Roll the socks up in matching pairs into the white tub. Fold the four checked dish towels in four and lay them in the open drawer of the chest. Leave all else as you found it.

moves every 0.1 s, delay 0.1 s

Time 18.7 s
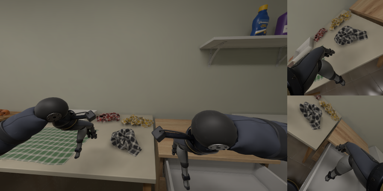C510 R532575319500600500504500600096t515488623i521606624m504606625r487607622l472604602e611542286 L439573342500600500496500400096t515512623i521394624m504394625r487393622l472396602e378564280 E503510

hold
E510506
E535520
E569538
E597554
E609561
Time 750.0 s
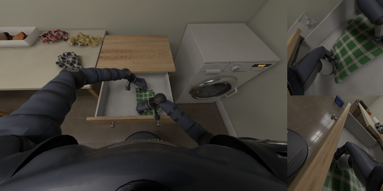C562 R499674305499600501400499499000t515544622i521553624m504554624r487552621l473554609e579627252 L498674353501600500400501499000t516456622i521444624m504443623r487443622l472441610e428581311 E500562

R500500501t502508497i500494498m500498500 Lt501490497i500504499m500501500
hold
Lm500501500
Rt500493503i500504501m500503501r500506500l500506500 Lt499509503i500498501m500498501r500499500l500499500
R500498500 L499499500t500502501i500501500m500499501r500501500l500501500
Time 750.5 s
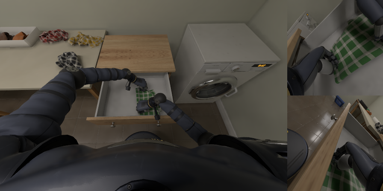C562 R499674305499600501400499499000t515545622i521553625m504553624r487551622l473553609e579627252 L498674353501600500400501499000t516455621i521444624m504443624r487445622l472443610e427580310 E500562

R500497500t500491502i500507501m500506501r500507500l499507500 L499497500t500499500m500500501
R500496501l500504500 L500496500t500498500i500501500r500500499l501500500
R499494501t500494500i500505500m500506500r500505500l500506500 L500494500500500501500t500507501i500495500m500497500r500494500l500494500
R499493501t500495500r500504500 L499493500t500511502i500494501m500495501r500492500
R500493500499500499500t500494500i500504500m500505500r500506500l500505500 L499493500t500511502i500493501m500495501r500492500l500494499
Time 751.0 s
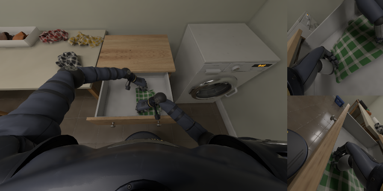C562 R499671305499600501400499499012t515534624i521561625m504560625r487560621l473563609e579627253 L498671353501600500400501499004t515461623i521442624m504441625r487442622l472440610e426578311 E500562

R500493500t500494500i500505500m500506500r500506500l500505500 L499493500t500510501i500492501m500493501r500492500l501493500
R498493501t500495500i500505500r500505500l500505500 L498493500i500495500m500496500r500495500l500494500
R498494501t500492500i500508500m500508500r500508500l500508500 L498493500499500501500t500510500i500491500m500491500r500491500l500490500
R498494500t500495500i500505500m500505500r500505500l500505500 L497494500t500503500i500497500m500497500r500497500l500496500
R498494500t500491500i500509500m500508500r500509500l500509500 L497494500t500509500i500491500m500490500r500491500l500490500
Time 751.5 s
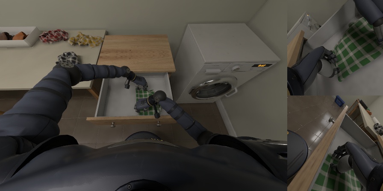C562 R498668305500600500400500499027t515526624i521568625m504568625r487568621l473570609e578627254 L497668353500600500400500499025t515473625i521433625m504433626r487432622l472431609e425575312 E500562

R498495501t500496500i500504500m500504500r500504500l500504500 L497496500t500503500i500497500m500497500r500497500l500497500
R498496501t500492500i500508500m500508500r500507500l500507500 L497496500t500509500i500491500m500491500r500491500l500491500
R499497500i500505500m500505500r500505500l500505500 L498497500
R499498500 L499498500
hold
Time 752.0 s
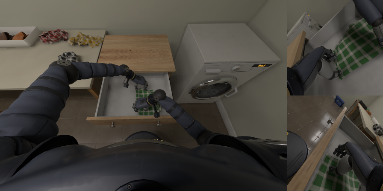C562 R497666306500600500400500499047t514516624i521578625m504578625r487578622l473580609e578627255 L496666353500600500400500499046t515483625i521422626m504422626r487422622l472419610e423573312 E500562

hold
hold
Lt500501500
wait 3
R503501500 L500501499
R505502499 L500501497501501500500
R506502499 L500502496
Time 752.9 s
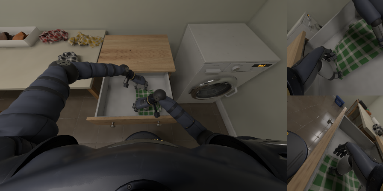C562 R498666306500600500400500499050t514515624i521579625m504579625r487580622l473582609e578626255 L496666352500600500400500499050t515486625i521421625m504421626r487420622l472418610e423573312 E500562

R506502499 L499502497
R506502499 L499502497
R506502499 L500501497500500499500
L500501498
R501501500
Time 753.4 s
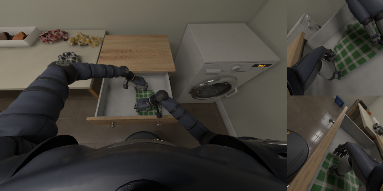C562 R501667305500600500400500499050t514515624i521579625m504579625r487580622l473582609e580626254 L495667351500600500400500500050t515486625i521421625m504421626r487420622l472418610e422573311 E500562

hold
R500500500
hold
R500501499 L500501499
R500503500 L500503499
L500505500
R500501500501499500500 L500505500
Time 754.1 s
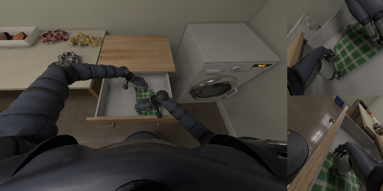C562 R501667305500600500400500499050t514515624i521579625m504579625r487580622l473582609e581626253 L495667351500600500400500500050t515486625i521421625m504421626r487420622l472418610e422574311 E500562

R500501500 L500504500
R500502500500500500500 L500504500
R500502500 L500504500
R500502500 L500504500
L500504500
